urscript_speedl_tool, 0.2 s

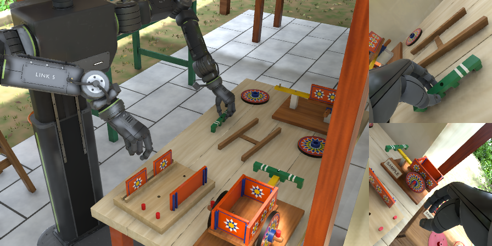R -118 621 836, 0 100 0, 92 0 -39, 19, tips 13 23 105, 20 55 106, 6 55 106, -8 34 55, -18 33 50. L 150 843 1380, 0 100 0, -87 0 49, 13, tips 12 -26 105, 20 -51 106, 5 -51 106, -8 -34 56, -18 -33 50. Base. Camera 872, 0 54 84, 100 0 0

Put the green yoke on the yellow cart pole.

speedl(in_tool([0.000, 0.000, 0.000, 0.00, 0.00, 0.00]), a=5) # right
rq_move(194) # right
set_thumb([0.000, 0.000, 0.000]) # right
set_index([0.000, 0.000, 0.000]) # right
set_middle([0.000, 0.000, 0.000]) # right
set_ring([0.000, 0.000, 0.000]) # right
set_little([0.000, 0.000, 0.000]) # right
speedl(in_tool([0.000, 0.000, 0.000, 0.00, 0.00, 0.00]), a=5) # left
rq_move(255) # left
set_thumb([0.004, -0.044, -0.008]) # left
set_index([-0.003, 0.022, -0.007]) # left
set_middle([0.000, -0.002, -0.007]) # left
set_ring([0.000, 0.000, -0.010]) # left
set_little([-0.002, 0.000, -0.007]) # left
set_base([0.000, 0.000, 0.00])
